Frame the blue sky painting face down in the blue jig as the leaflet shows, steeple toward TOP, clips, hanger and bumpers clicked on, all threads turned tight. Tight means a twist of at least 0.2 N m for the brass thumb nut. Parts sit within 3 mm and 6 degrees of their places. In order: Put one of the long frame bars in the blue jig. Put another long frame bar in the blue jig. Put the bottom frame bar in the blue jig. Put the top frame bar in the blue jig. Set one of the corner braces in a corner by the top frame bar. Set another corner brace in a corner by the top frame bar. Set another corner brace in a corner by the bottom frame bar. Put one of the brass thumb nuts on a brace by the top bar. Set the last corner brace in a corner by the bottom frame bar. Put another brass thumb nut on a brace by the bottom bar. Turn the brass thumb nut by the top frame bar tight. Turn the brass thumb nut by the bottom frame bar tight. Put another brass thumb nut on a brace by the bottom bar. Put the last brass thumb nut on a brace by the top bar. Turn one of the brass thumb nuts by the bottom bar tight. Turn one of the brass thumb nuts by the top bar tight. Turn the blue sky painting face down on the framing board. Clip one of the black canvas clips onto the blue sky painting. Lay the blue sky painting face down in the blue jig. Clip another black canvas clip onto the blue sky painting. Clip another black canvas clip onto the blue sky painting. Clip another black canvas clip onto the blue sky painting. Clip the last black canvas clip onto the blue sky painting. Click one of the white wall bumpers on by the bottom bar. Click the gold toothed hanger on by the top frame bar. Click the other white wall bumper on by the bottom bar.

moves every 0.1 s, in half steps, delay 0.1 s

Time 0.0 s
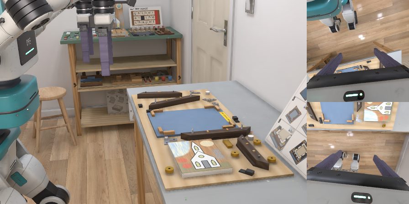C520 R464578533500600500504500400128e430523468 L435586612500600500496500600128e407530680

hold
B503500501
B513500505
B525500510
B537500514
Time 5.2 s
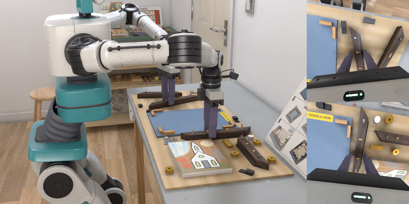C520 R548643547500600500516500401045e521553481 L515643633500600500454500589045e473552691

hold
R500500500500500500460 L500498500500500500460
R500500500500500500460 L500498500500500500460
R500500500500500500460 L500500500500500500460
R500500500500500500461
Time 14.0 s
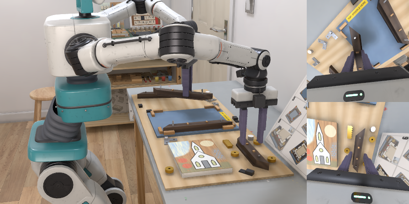C520 R576635514500600500599500515045e515547473 L535626610500600500470500404027e488536666

L524516473499412499500
L515524484499436499500
L506532491500470500500
L501532499
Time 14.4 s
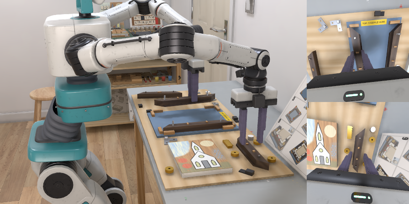C520 R576635514501600500599499515045e515547473 L539631605500600500526500403027e492536658

L501524499
L500514500
hold
hold
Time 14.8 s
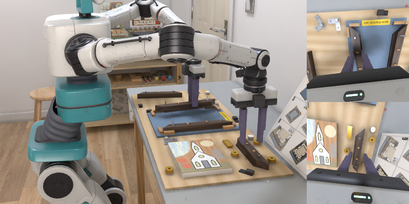C520 R576635514501600500599499515045e515547473 L539635604500600500527500404027e494539657

hold
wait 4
R500510500499500501500 L499502501500498500500
R500522500 L497504503
R499530501 L499508501
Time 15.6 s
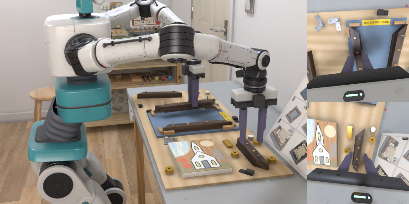C520 R576636514500600500599500515045e516547474 L539636605500600500527500404027e494539657

R499532499501500501500 L500510500
R499526499e504522499 L500514500
R500516500500500500500e501520496 L499514501
R500508500 L497512506500506500500
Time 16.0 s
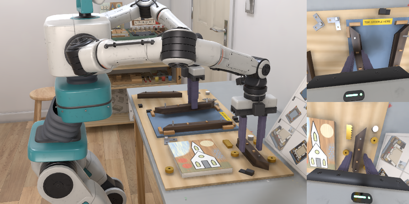C520 R576642514499600500599501515045e517551474 L539638605500600500527500404027e494540657

R500502500 L496506510500512500500
L495504514499514501500
L496504513499512501500
L499504510500508500500
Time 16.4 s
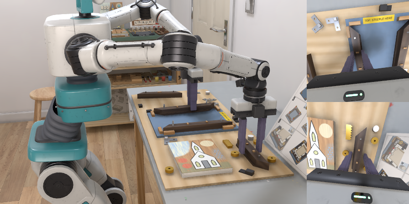C520 R576643514499600500599501515045e517552474 L538640607500600500520500402027e494541659

L500504503
hold
hold
L500500500
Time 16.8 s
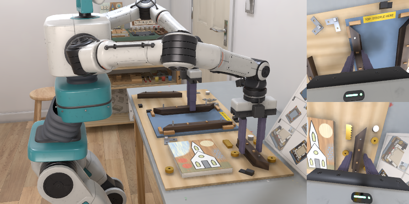C520 R576643514499600500599501515045e517552474 L538641608500600500517500401027e493542660

R500500500500500500460
R500500500500500500460
R500500500500500500460
R500500500500500500460
R500500500500500500490
R500500500500500500490
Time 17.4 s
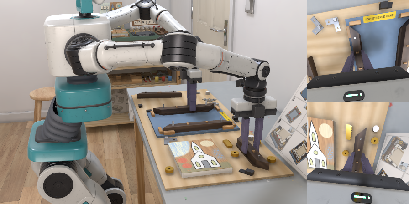C520 R576643514499600500599501515027e517552474 L538641608500600500517500401027e493542660

R500500500500500500490
hold
hold
hold
hold
L500500500500500500513
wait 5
R500490500 L500490500
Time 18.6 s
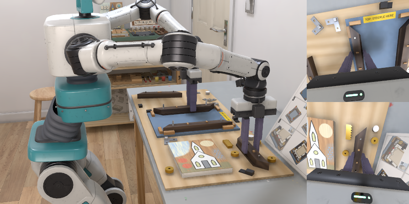C520 R576643514499600500599501515027e517552474 L538641608500600500517500401040e493542660

R500474500 L500472500
R499450501 L494454509500500500505
R496428504 L486442523
R483430514500484500500 L472450549500504500500
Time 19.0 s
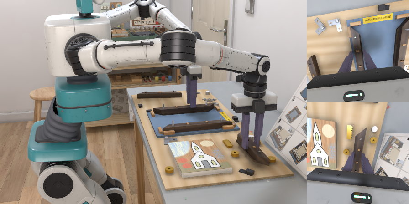C520 R576637514500600500599500515027e516550473 L538635609500600500517500401040e492539661

R464452532499454501500 L453474580501508501500
R447474549499428501500 L442494600501508501500e435486584
R436488560500414500500 L438500607499508501500e425492586
R429498565501408501500 L437500606499510501500
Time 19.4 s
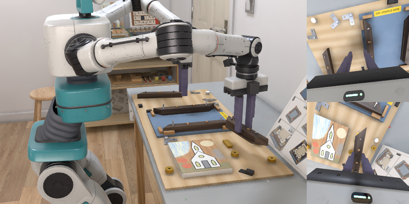C520 R569626521500600499589501545027e514545472 L529629624500600500513500401045e481534676

R428500569501406501500e504492510 L437500606501510501500e412526588
R428502569499406501500e507490515 L437502608501508501500e404536582
R428500569500406500500e510492521 L435502610501508501500e395550577
R425500569501406501500e513494524 L445508594501508501500e409550557
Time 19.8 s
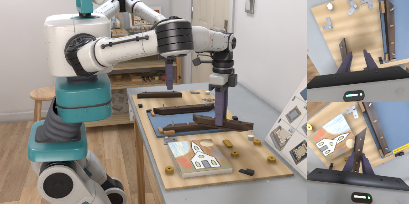C520 R553626535500600499538501592027e514544473 L515629648501600499506499400045e460538695

R426500568501408501500 L463522564503506503500
R429500568500408503500 L479530536
R429500568500406503500 L492528514
R426500568501406501500 L500518503500500500500e499516504
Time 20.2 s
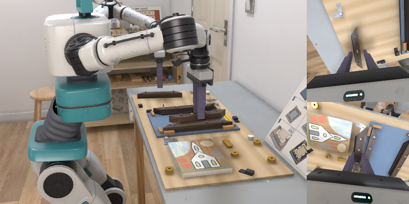C520 R537626550501600499468501595027e518542480 L506632663500600500501500400045e446546704

R426500568501406501500e519492558
R428500569501406501500
R428498569500406500500 L500500500
R429502565500408500500
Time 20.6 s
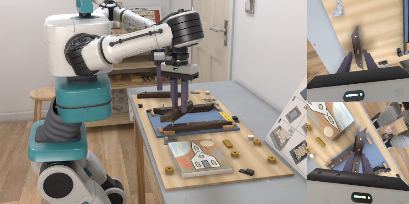C520 R521626565501600499413501550027e523541493 L506635663500600500501500400045e446548704

R433506563501410501500
R447516549501430501500
R472526526501464501500e505508535
R490530510e503510517
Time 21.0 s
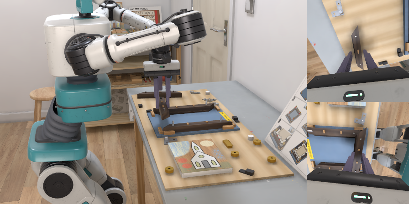C520 R507628579501600500401501488027e526543508 L506635663500600500501500400045e446548704

R500522503
R500514500
hold
hold
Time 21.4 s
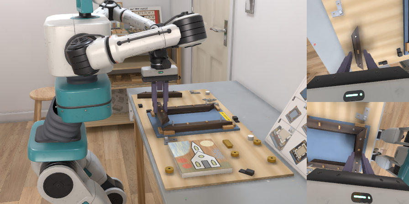C520 R506633580500600500401500483027e526545510 L506635663500600500501500400045e446548704

hold
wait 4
R501502499 L500510500
R503506497 L499522499
R503510497 L499528499
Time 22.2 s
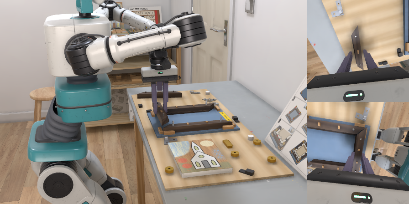C520 R506633580501600500401501484027e526545510 L506636663500600500501500400045e446549704

R501512499 L500530500
R500512500 L500526500
R500512500 L500518500
R503508500 L500508500
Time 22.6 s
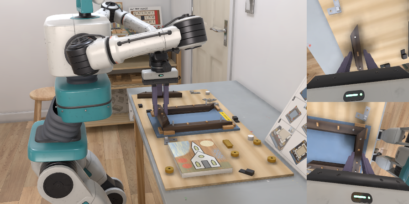C520 R506636579500600500401500484027e527547510 L506642663500600500501500400045e448551704

R506504500
R504504501
R501506501
R500508500
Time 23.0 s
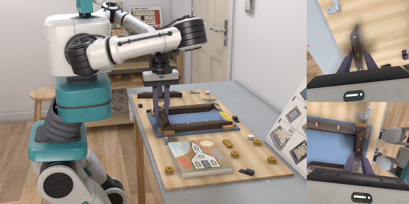C520 R507637579500600500401500484027e527548510 L506643663500600500501500400045e448551704

R500508500
R500506500
R497506500
R497510500
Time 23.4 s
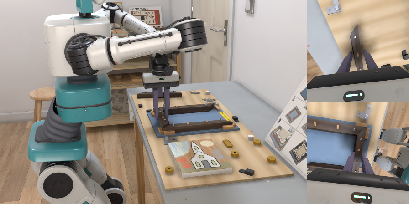C520 R507639579500600500401500484027e527549511 L506643663500600500501500400045e448551704

R500512500
R501508499
hold
R500502500
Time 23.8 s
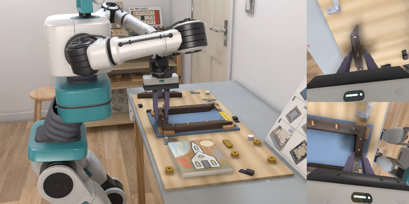C520 R506641579501600500401501484027e527550511 L506643663500600500501500400045e448551704

L500500500500500500460
L500500500500500500460
L500500500500500500460
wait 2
L500500500500500500472
hold
